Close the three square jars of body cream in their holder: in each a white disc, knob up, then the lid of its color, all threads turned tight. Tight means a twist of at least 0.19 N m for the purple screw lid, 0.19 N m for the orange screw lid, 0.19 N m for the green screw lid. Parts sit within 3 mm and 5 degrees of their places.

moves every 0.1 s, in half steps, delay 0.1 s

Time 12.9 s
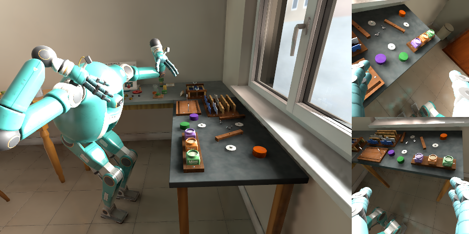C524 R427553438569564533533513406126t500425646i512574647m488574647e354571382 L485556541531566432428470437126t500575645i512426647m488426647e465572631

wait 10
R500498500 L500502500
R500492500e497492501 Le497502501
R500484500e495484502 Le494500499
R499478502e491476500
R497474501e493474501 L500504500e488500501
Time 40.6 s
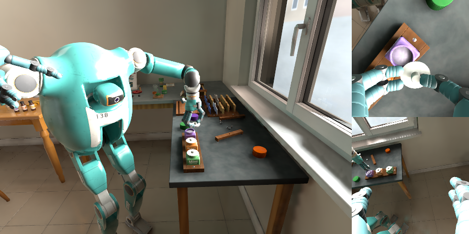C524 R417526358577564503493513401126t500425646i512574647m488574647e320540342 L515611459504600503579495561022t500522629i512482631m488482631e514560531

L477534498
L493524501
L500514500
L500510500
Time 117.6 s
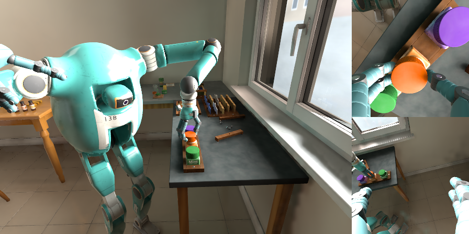C524 R422526352577564497485513402126t500425646i512574647m488574647e325540343 L511610435500600500580500560046t500532645i512469647m488467646e544522496

L500504491
L498504490
L497502492
L496500494
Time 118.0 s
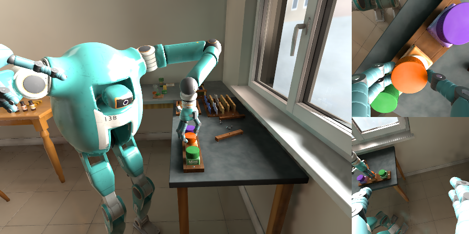C524 R422526352577564497485513402126t500425646i512574647m488574647e325540343 L511611433500600500580500560046t500532645i512469647m488467646e544523494

L497500497
hold
hold
L504500506
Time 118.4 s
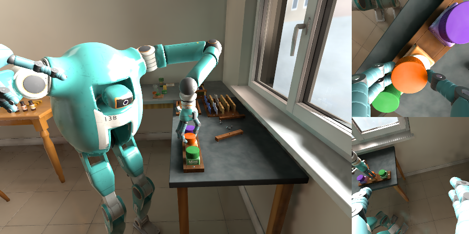C524 R422526352577564497485513402126t500425646i512574647m488574647e325540343 L511611433500600500580500560046t500532645i512469647m488467646e544523493

L508500512
L510500513
L508500512
L507502510
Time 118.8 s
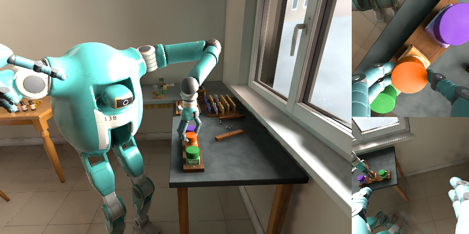C524 R422526352577564497485513402126t500425646i512574647m488574647e325540343 L512611436500600500580500560046t500532645i512469647m488467646e544522497

L506502507
L503502503
hold
hold
hold
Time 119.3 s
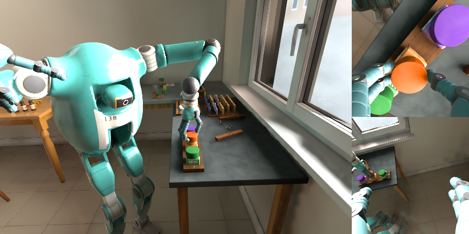C524 R422526352577564497485513402126t500425646i512574647m488574647e325540343 L513611436500600500580500560046t500532645i512469647m488467646e544522498

L500502500
L499504502
L499504502
L500504500
L501506498
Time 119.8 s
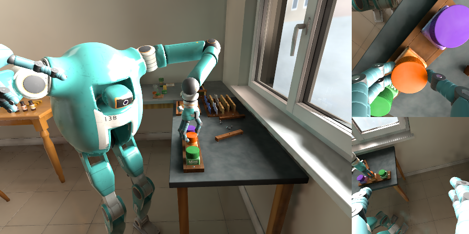C524 R422526352577564497485513402126t500425646i512574647m488574647e325540343 L513612437500600500580500560046t500532645i512469647m488467646e544523498

L501506498
L500504500
L500504500
L500504500
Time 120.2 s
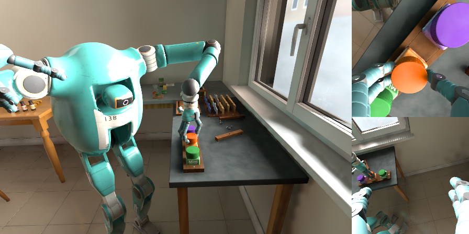C524 R422526352577564497485513402126t500425646i512574647m488574647e325540343 L513613437500600500580500560046t500532645i512469647m488467646e544523497

hold
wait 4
L502500501
hold
hold
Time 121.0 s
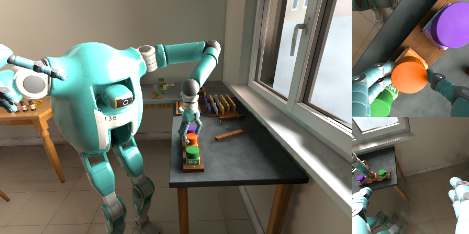C524 R422526352577564497485513402126t500425646i512574647m488574647e325540343 L513613437500600500580500560046t500532645i512469647m488467646e544524497

hold
hold
L502502501500504500500
L502502501500532500500e500492496
L503502499500564500500
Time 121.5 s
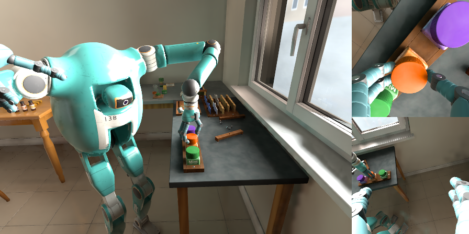C524 R422526352577564497485513402126t500425646i512574647m488574647e325540343 L513614437499600500585501552046t500532645i512469647m488467646e544523497

L503500499501588498500
L503500499501600498500
L503502497500606500500e500488491
L503500497500608500500
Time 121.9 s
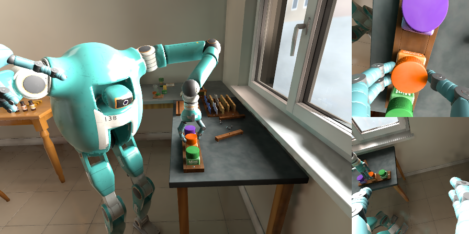C524 R422526352577564497485513402126t500425646i512574647m488574647e325540343 L513614436500600500600500494046t500532645i512469647m488467646e544522496

L503500497498608499500
L503502497498608499500
L503500497499608497500e500490491
L502500496501606498500
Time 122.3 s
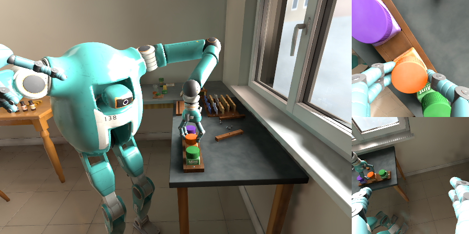C524 R422526352577564497485513402126t500425646i512574647m488574647e325540343 L514614436500600500556500417046t500532645i512469647m488467646e544520495

L502502496500606500500
L501502498498608499500e499490493
L501502498498608499500
L499502497500608500500
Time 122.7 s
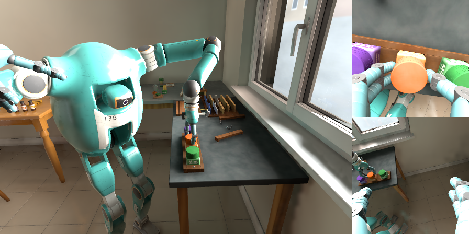C524 R422526352577564497485513402126t500425646i512574647m488574647e325540343 L513614435500600500480500402046t500532645i512469647m488467646e544518493

L499502497500608500500
L499502497500608500500e500490491
L498502499498608499500
L498502499498608499500
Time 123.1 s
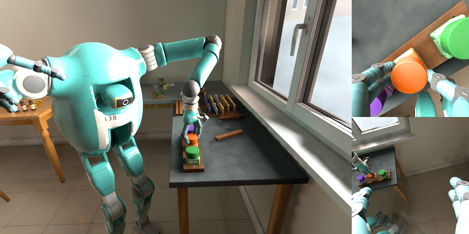C524 R422526352577564497485513402126t500425646i512574647m488574647e324540344 L513614435500600500421500439046t500532645i512469647m488467646e544517492

L498502499500606500500e500490491
L500502500500606500500
L500502500500608500500
L499502502500606500500e499490493
